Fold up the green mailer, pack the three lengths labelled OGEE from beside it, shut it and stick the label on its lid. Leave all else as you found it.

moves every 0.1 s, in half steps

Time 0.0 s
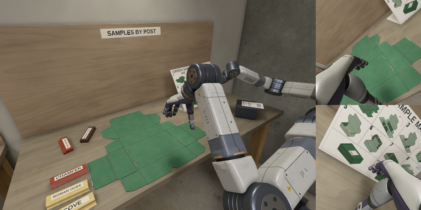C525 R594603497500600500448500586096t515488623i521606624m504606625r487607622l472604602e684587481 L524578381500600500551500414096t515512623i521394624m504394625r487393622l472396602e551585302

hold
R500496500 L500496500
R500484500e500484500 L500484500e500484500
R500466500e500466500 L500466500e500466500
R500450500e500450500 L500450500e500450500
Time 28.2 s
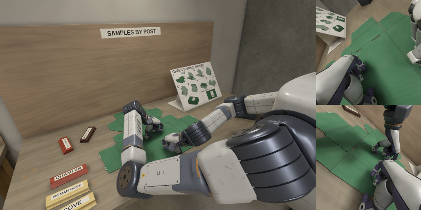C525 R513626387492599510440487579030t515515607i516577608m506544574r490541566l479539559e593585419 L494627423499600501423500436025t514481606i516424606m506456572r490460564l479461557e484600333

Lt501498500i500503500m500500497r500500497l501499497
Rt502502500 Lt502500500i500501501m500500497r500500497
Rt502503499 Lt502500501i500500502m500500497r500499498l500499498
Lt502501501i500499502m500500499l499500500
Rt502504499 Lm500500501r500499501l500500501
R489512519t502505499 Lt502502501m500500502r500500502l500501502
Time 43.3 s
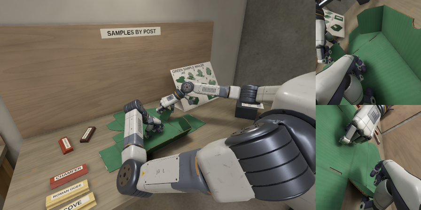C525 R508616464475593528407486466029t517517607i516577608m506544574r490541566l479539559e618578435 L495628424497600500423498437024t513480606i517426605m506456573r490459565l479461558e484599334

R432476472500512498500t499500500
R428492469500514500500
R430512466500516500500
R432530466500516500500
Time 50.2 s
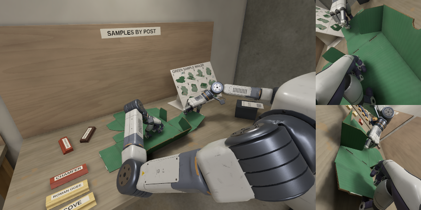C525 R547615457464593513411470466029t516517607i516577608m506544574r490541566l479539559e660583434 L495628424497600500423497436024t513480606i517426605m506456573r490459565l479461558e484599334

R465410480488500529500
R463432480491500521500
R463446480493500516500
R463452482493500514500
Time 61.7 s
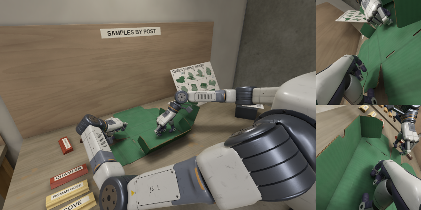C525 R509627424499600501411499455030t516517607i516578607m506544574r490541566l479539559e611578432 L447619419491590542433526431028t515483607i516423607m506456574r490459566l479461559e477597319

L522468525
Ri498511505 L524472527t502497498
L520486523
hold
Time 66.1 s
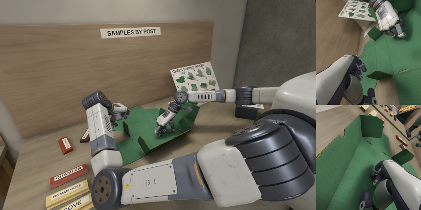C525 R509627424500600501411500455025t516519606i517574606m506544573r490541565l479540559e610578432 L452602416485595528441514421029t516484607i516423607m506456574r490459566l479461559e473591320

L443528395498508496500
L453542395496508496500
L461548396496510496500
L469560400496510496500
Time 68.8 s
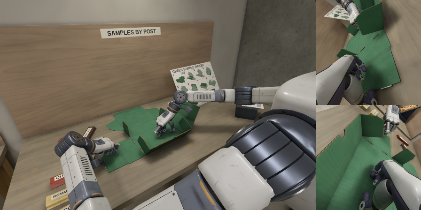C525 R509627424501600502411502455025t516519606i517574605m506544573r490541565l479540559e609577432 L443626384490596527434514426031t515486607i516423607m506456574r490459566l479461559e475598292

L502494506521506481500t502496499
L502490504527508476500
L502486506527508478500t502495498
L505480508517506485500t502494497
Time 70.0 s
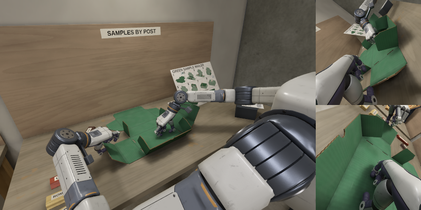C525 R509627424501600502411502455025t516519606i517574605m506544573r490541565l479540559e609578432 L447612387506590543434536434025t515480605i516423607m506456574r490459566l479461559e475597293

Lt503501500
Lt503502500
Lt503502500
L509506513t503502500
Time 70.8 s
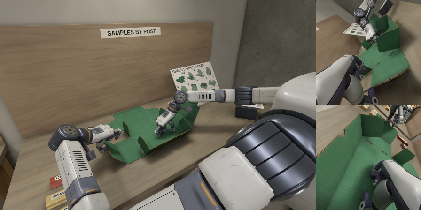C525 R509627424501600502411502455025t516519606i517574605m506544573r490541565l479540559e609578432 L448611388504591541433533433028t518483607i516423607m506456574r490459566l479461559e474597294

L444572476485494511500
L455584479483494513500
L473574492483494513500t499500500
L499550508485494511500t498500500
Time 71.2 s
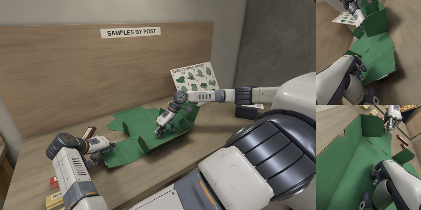C525 R509627424501600502411502455025t516519606i517574605m506544573r490541565l479540559e609578432 L441624384495595531434520428028t518483607i516423607m506456574r490459566l479461559e474596293

L517530521487496509500t498500500
L528502526496498502500t498500500
L528466528511498489500
L526432524523498480500
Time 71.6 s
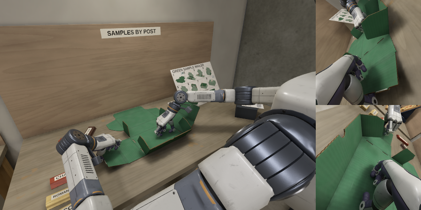C525 R509627424501600502411502455025t516519606i517574605m506544573r490541565l479540559e609577432 L446622388495595532435522427028t516483607i516423607m506456574r490459566l479461559e475598293

L526406524527500476500
L528404524525502478500
L528422526519502481500
L526442526515500485500
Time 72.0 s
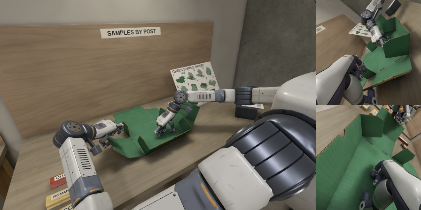C525 R509627424501600502411502455025t516519606i517574605m506544573r490541565l479540559e609578432 L453604392508589545439540432029t516483607i516423607m506456574r490459566l479461559e475598294

L526450526513500489500
L528454528511500489500
L534460532509500489500e503502510
L536466534509500489500
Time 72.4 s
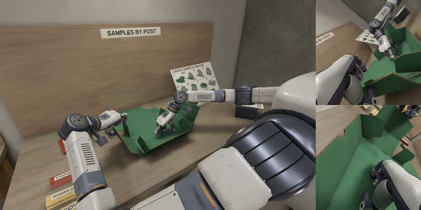C525 R509627424501600502411502455025t516519606i517574605m506544573r490541565l479540559e609577432 L460595397514584552442549435029t516483607i516423607m506456574r490459566l479461559e475599297

L538468534509500491500
L549470541511500491500
L568470556511500489500
L583478569509500491500
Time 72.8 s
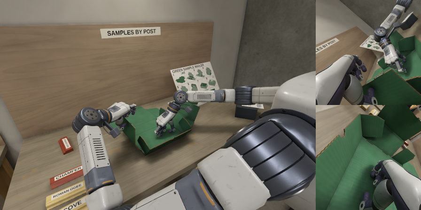C525 R509627424501600502411502455025t516519606i517574605m506544573r490541565l479540559e609577432 L471588405518579558445557439028t516483607i516423607m506456574r490459566l479461559e477601300

L587492573
L585510569t501499499
L578522563
L551516545498500502500
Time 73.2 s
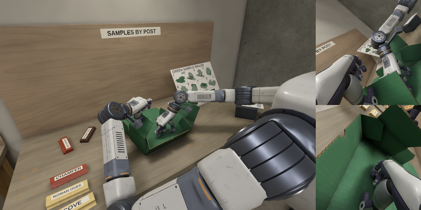C525 R509627424501600502411502455025t516519606i517574605m506544573r490541565l479540559e609577432 L488589416519579559446558440027t516482606i516423607m506456574r490459566l479461559e481605307

L507496516494502506500
L467468488491504515500t500501500
L446448473485506523500
L437452486484506527500
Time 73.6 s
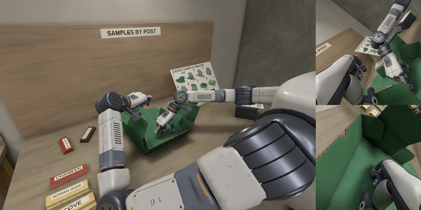C525 R509627424501600502411502455025t516519606i517574605m506544573r490541565l479540559e609577432 L483582413511584553438548438028t516483606i516423607m506456574r490459566l479461559e477600310

L427480513482506529500t500501500
L418514541482508527500
L416538558480508527500
L416550564482506527500
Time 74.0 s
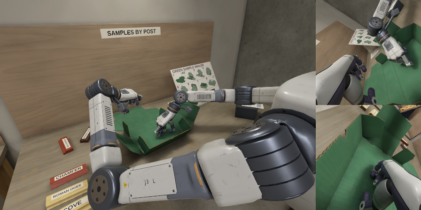C525 R509627424501600502411502455025t516519606i517574605m506544573r490541565l479540559e609577432 L469584420497590543428528437028t516483607i516423607m506456574r490459566l479461559e472589319

L418554565482506529500
L424562559484506527500
L435574552487506523500
L454584537491504517500
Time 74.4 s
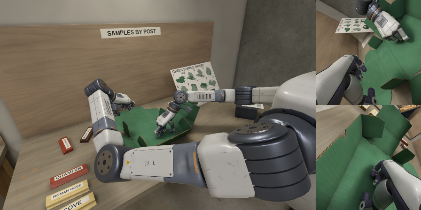C525 R509627424501600502411502455025t516519606i517574605m506544573r490541565l479540559e609577432 L456595430484592535422509438028t516483607i516423607m506456574r490459566l479461559e472581332

L473578522
L489558509
L496534504
hold
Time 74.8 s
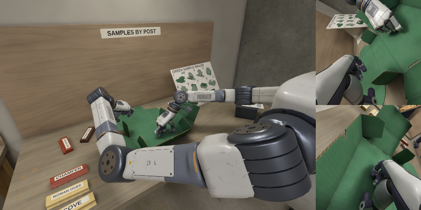C525 R509627424501600502411502455025t516519606i517574605m506544573r490541565l479540559e609577432 L454604431481592534422507438028t516483607i516423607m506456574r490459566l479461559e474584334

L494506504
hold
L494510504t500495500i500505500
R502542502 L496522504
R502544502 L496538504i500505500
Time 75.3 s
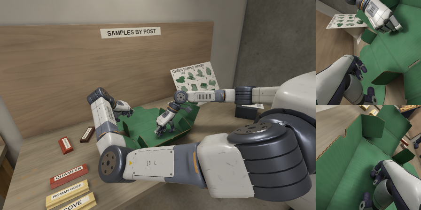C525 R509627424501600502411502455025t516519606i517574605m506544573r490541565l479540559e609577432 L454605431481592534422507438023t516480607i517427607m506456574r490459566l479461559e474584333

L494550504t501498500i501505500
L494550504t501498500i501505500
L494536504i500505500
Lt500497500i500505501
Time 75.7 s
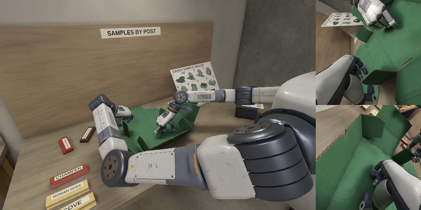C525 R509627424501600502411502455025t516519606i517574605m506544573r490541565l479540559e609577432 L454612431481592534422507438017t517477607i517433607m506457574r490459566l479461559e476587332

Lt500496500i500505500
Lt500496500i501505500
Lt501496500i501505500
Lt501496500i501505500
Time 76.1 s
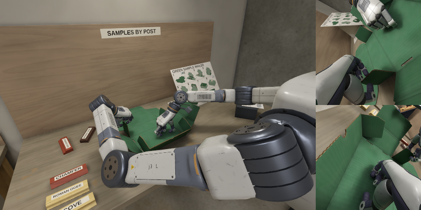C525 R509627424501600502411502455025t516519606i517574605m506544573r490541565l479540559e609577432 L454613431481592534422507438009t517472607i518439608m506457574r490459566l479461559e476587332

Lt500496500i500505500
Lt499496500i500505500
Lt500496500i501505500
Lt500496500i501505500
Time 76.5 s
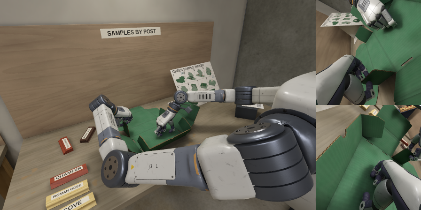C525 R509627424501600502411502455025t516519606i517574605m506544573r490541565l479540559e609577432 L454612431481592534422507438001t517467607i519445608m506457574r490459566l479461559e476587332

Lt500496499i500504499
Lt500496499
Lt500496500
Lt501498498i501504498
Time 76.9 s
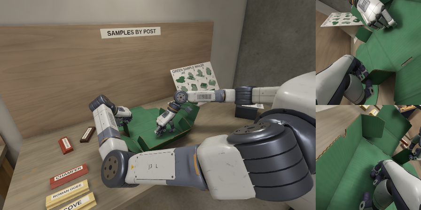C525 R509627424501600502411502455025t516519606i517574605m506544573r490541565l479540559e609577432 L454612431481592534422507438000t517463607i519448608m506457574r490459566l479461559e475587332

Lt501493495i502509494m500500497r500500497l500500498
Lt502487491i503514490l501500497
Lt502486491i503514490m500500497r500500497
Lt502485491i503515489m500500497r499500497l501499497
L494506504m500500497
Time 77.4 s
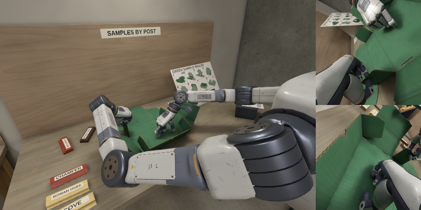C525 R509627424501600502411502455025t516519606i517574605m506544573r490541565l479540559e609577432 L454613431481592534422507438000t518463606i519449608m506457570r490459562l479461556e476587332

Lm500500497r500500497l500500498
Lm500500497r500499497l500500498
hold
L500500498m500500497r500499497l500499498
L507494490500498502500
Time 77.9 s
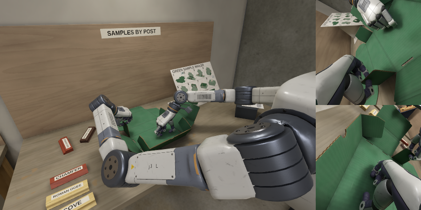C525 R509627424501600502411502455025t516519606i517574605m506544573r490541565l479540559e609577432 L454612431482592534422507438000t518463606i520449608m506456566r490459558l479460553e475587332

L517488479500498504500
L526486468500500506500m500499498r500499499l500499499
L535488458500500506500
L541496449502500506500
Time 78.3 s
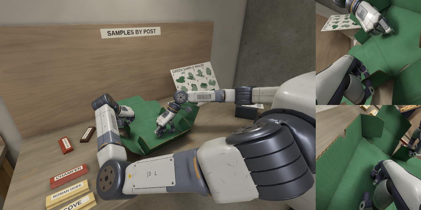C525 R509627424501600502411502455025t516519606i517574605m506544573r490541565l479540559e609577432 L459609425477591535422504438000t518463606i519449608m506456563r490458557l478459551e474590324

L543508445502500506500
L541520445500500506500
L537532450500500506500
L531542456500500506500e502516432
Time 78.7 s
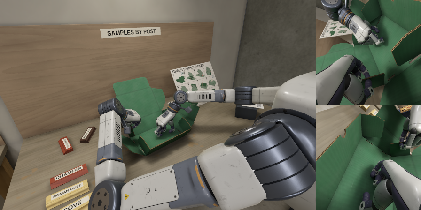C525 R509627424501600502411502455025t516519606i517574605m506544573r490541565l479540559e609577432 L467610414473589537422502438000t517463606i519449608m506455563r490458556l478458551e473595311

L526548464500500504500
L518552473500500504500
L509552485
L500548496
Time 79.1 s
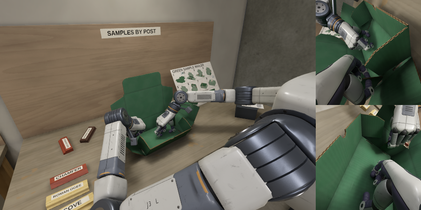C525 R509627424501600502411502455025t515519606i517574605m506544573r490541565l479540559e609578432 L472616408470587538422500438000t518463606i520449608m506455563r490458556l478458551e474597301

L494536504
hold
hold
R502524502498506500500 L494532504
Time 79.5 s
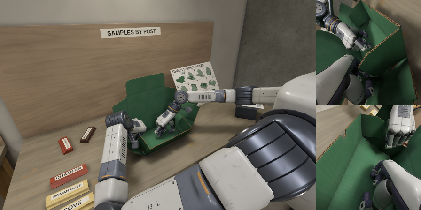C525 R509627424501600502411501455025t515519606i517575605m506544573r490541565l479540559e609578432 L472618408469587539422500438000t518463605i520449607m506455562r490458556l478458551e474598300

R504502498498516504500t500497501i499503502r500499501 L498536502
R506468494497526510500t501496501i499504502m500500501e543490521 L498536500
R505434492497534514500r500500501e548474527
R500408494497538518500e540466525
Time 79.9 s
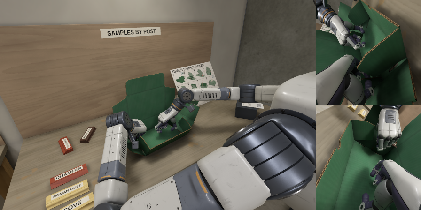C525 R511619422494600501404495472030t516516607i516578607m506544574r490540566l479540559e616576435 L472618408469587539422500437000t517464605i520450607m506454560r490458556l478458551e474598299

R494408496497540516500e529466520
R480412507497538516500e513468513
R471416516497538516500
R462422525499538516500
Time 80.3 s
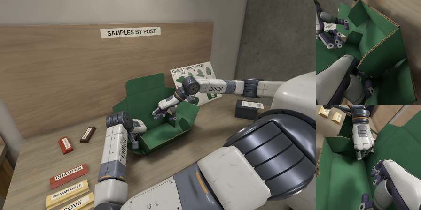C525 R507602424483599503401483497031t516516607i516578607m506544574r490540566l479540559e619570438 L472618408469587539422500437000t517464605i520450607m506454560r490458556l478458551e474598299

R456424529499540516500
R452424533499540516500
R448424537497538516500
R447434542499538516500
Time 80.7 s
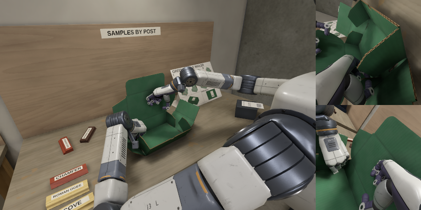C525 R499586430474596507406473522031t516516607i516578607m506544574r490540566l479540559e614565437 L472618408469587539422500437000t517464605i520450607m506454560r490458556l478458551e474598299

R445448546501538516500
R441470556505540516500
R438490564507538516500e455496479
R444506562507532514500
